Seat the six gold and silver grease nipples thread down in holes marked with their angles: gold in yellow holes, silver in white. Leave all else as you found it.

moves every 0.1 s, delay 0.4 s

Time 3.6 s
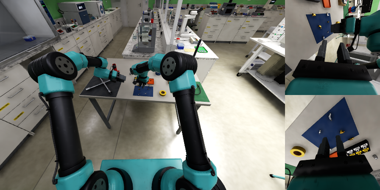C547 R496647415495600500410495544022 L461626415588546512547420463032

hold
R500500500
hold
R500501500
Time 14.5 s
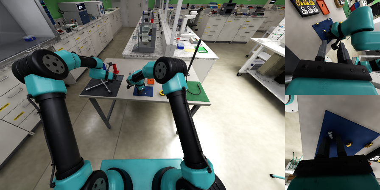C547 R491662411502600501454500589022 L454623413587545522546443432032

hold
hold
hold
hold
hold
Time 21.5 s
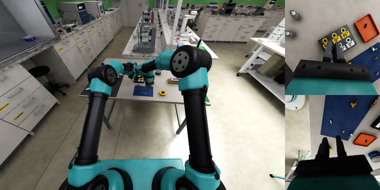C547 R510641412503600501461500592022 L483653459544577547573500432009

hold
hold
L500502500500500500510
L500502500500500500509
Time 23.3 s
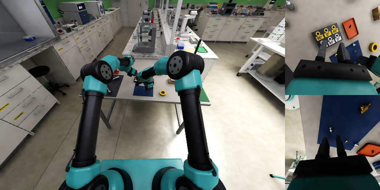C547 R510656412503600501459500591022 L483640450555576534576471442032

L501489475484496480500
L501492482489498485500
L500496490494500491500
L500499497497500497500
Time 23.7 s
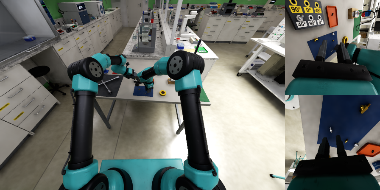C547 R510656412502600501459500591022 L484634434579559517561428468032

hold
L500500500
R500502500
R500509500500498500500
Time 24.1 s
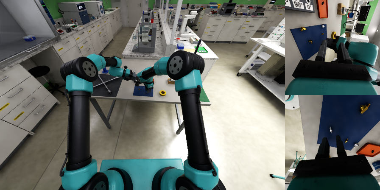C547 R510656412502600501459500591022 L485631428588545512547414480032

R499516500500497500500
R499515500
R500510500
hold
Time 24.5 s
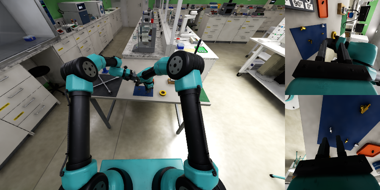C547 R510657412502600501459500591022 L485631428588546512547414481032

hold
R500500500500500500478
hold
hold
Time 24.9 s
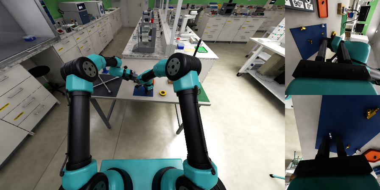C547 R510662412502600501457500590022 L485631428588546512547414481032

hold
hold
hold
hold
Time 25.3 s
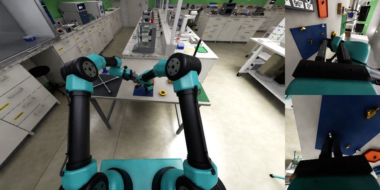C547 R510662412502600501457500590005 L485631428588546512547414481032

hold
R500487500
R499475500500501500500
R497474502500509505500
R495482503500518510500
R494485504500526514500
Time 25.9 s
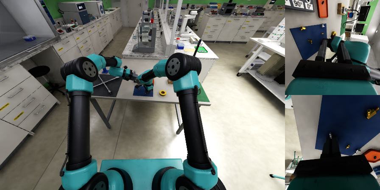C547 R510662411502600501457500590004 L485631428588546512547414481032

R493486504499531517500
R493487505498533518500
R492487505498533518500 L502500501
R492487505497533518500 L512500505
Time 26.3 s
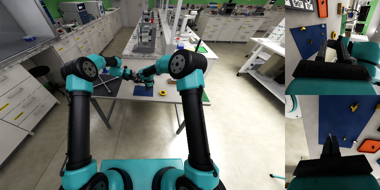C547 R509652412493600502474497597004 L485631428588546512547414481032

R493487505497531517500 L522500509
R495490505497526514500 L525505502
R496492504497519511500 L520510492
R498496502498510506500 L512507492
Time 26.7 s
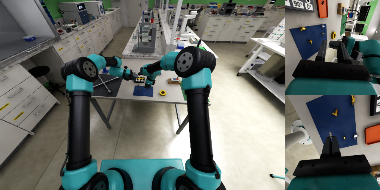C547 R505646414469595509525499597004 L486631428588546512547414481032

hold
R500500500500500500500 L500500500
hold
L501501500500500500488
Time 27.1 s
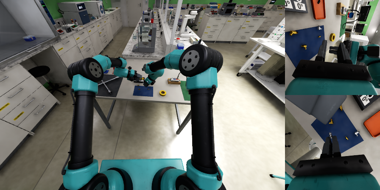C547 R503642416456588517554511584005 L494633428588546512547414481032

L505504497499500502500
L509507493498500504500
L510507491498500503500
L509506492
L507505494
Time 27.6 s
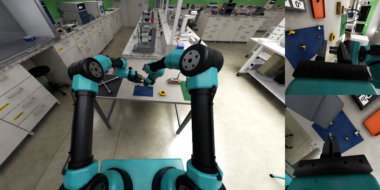C547 R503642416455588518556512582005 L496633428588546512547414481030

L505504496
hold
L501500500
L500500500500500500480
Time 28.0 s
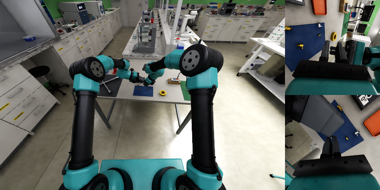C547 R503642416455588518556512582005 L499636425586549511550415483020

hold
hold
L500500500
hold
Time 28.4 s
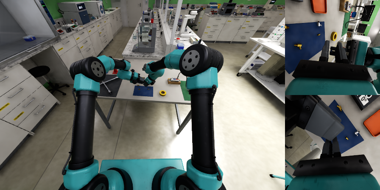C547 R503642416455588518556512582005 L501637424586549511550415483020

hold
R500500500500500500511
hold
hold
hold
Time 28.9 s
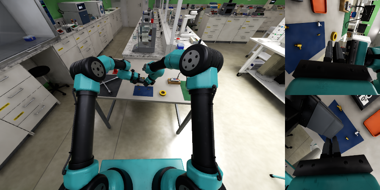C547 R503642416455588518556512582005 L501637423586549511550415483006

R505496497 L498498504501500501500
R513489491 L494496510503501502500
R522485487 L494498517507503507500
R530485486 L497503525514505515500
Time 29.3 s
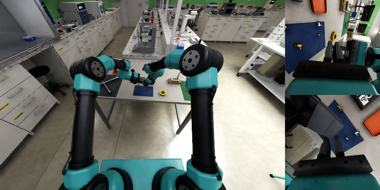C547 R503642416455588518556512582016 L501637423586549511550415483006

R536490490498496494506 L502507531521507520500
R538496497496488483500 L504509536525509523500
R538502504494483475500 L504510538527511524500
R539504507493482472500 L504509539528511524500
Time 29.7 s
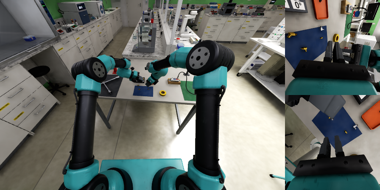C547 R510637412455588518556512582016 L499637429583555512556421474006

R535504508494485474500 L503509537528511522500
R527503506496488480500 L504508533527511521500
R517502504497492487500 L503512525520508515500
L502519514511504508500
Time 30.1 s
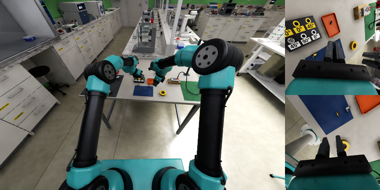C547 R527636412477597506542504591022 L500641444564573525570458442006

R501500501500499498500 L500519506
L501509502
hold
hold
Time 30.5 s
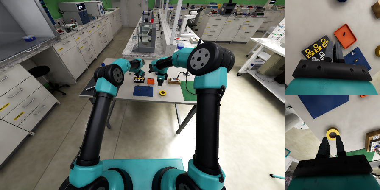C547 R537637414502600499528500596022 L501646457549577542567498426006

hold
L500507499
L500513499
L499512500
L500507500
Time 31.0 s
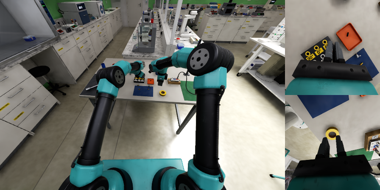C547 R537637414503600499528500596022 L501649458548577543567500426006

L500507500
L500507500
hold
L500501500
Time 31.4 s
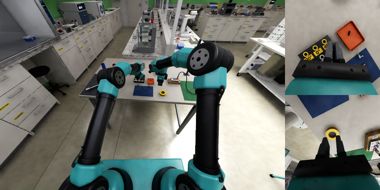C547 R537637414503600499528500596022 L501653457548577543567500425006

hold
hold
L500501500500500500512
hold
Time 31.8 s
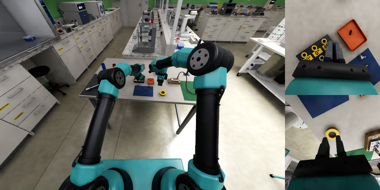C547 R537637414503600499528500596022 L501655457548576543567500426006

hold
hold
hold
hold
L500485500
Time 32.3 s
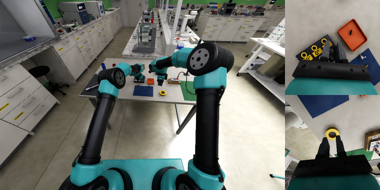C547 R537637414503600499528500596022 L501656457548576543567500426018

L498471499499500499514
R500500500 L491467494496497496500
R498501502 L481472488491492491500
R487505506 L469478481485487484500
R474509512 L458484475480483479500
R460514519 L453487473479481476500
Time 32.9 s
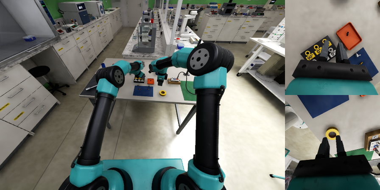C547 R537637414503600499528500596022 L500648457549576542567498426028

R451516524 L453486472480480475500
R447519526 L453487472481481474500
R446519526 L453486472482482474500
R450519524 L458488477484484477500
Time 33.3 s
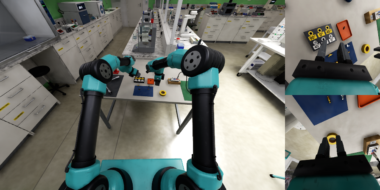C547 R529639418503600499528500596022 L485639448559572537576465446032

R455519521 L465489481488486480500
R468521516 L475493486492490485500
R479521510 L482495490495494490500
R490513505 L492497495497497494500
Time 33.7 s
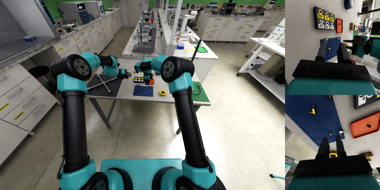C547 R506647428503600499528500596022 L466632436573556538566427481032

L497499499
hold
hold
R500509500
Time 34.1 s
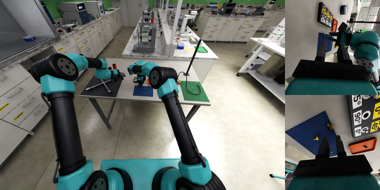C547 R493656434503600499528500596022 L456629431578546543551414498032

R500517501 L500500500
R500517501
R500509500
R500504500
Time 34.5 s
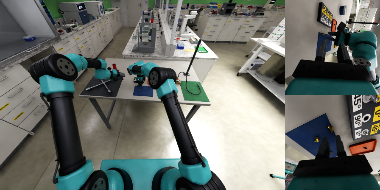C547 R493656434503600499528500596022 L456629431578545543551414499032

hold
R500501500500500500478
hold
hold
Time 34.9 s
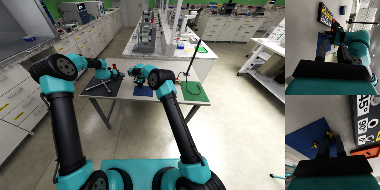C547 R493662435503600499528500596022 L456629431578545543551414499032

hold
hold
hold
hold
hold
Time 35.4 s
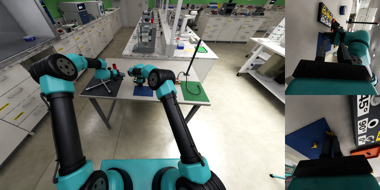C547 R493662435503600499528500596006 L456629431578545543551414499032

R500488499
R500476498500500501500
R498471496504501507500
R496476493508501514500 L503500501
R494475489512502522500 L515500505
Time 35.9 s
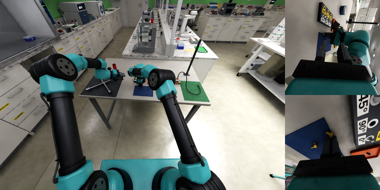C547 R493662434503600499528500596004 L456629431578545543551414499032

R492476486514502526500 L529502510
R493478487512502524500 L538503511
R495484490509501518500 L539505509
R498492495505501510500 L535509503
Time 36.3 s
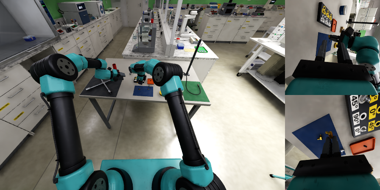C547 R492651432489599507529496596004 L457629431578545543551414499032

R500498499 L526511497
L514507497
hold
hold
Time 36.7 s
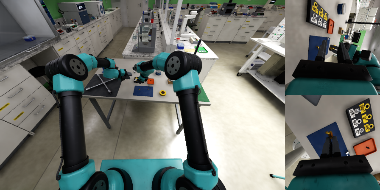C547 R489642427460588523534491594005 L473631435578545543551414499032

hold
L508505498500500500488
L515510496501500500500
L515509496
L510506498
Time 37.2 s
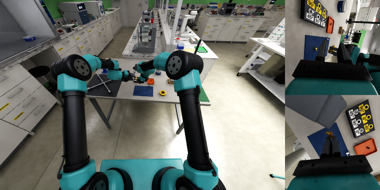C547 R489642427459588523534491594005 L478634434578545543551414499032

L506503498
hold
hold
L500500501500500499480
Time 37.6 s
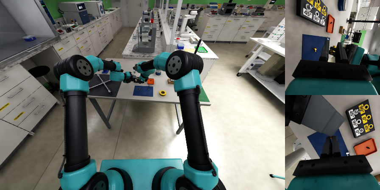C547 R489642427459588523534491594005 L482636433578545544551414498020

hold
hold
hold
hold
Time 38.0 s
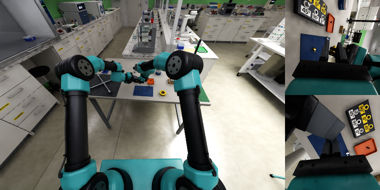C547 R489642427459588523534491594005 L484637433578545544551414498020

hold
R500500500500499500511
L500500500
R500500500500500500500
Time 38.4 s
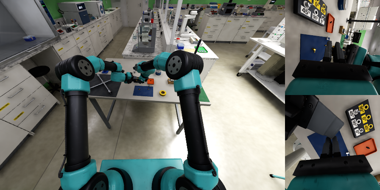C547 R489642427459588524534491594005 L484637433578544544550413498009

hold
R505496498 L498499502500501502500
R514489494 L494496506502503504500
R523485490 L499497513505507510500
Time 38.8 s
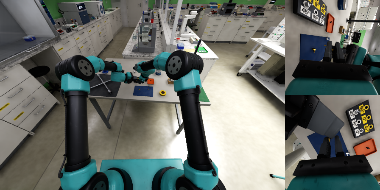C547 R489642427459588523533491594016 L484637433578544544550413498009

R529485487 L509503520509511518500
R532489485501494497506 L519507525514515525500
R528495484502483490500 L522509529517517528500
R523500484503474485500 L522509531518517529500
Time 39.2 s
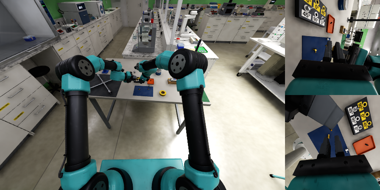C547 R493639426459588524534491594016 L482636435578547542554416494009

R523502484503469483500 L523509533520517529500
R524503484502467483500 L523507532522516528500
R524503484500467484500 L521507529521515526500
R524502484500467484500 L517510523517511520500
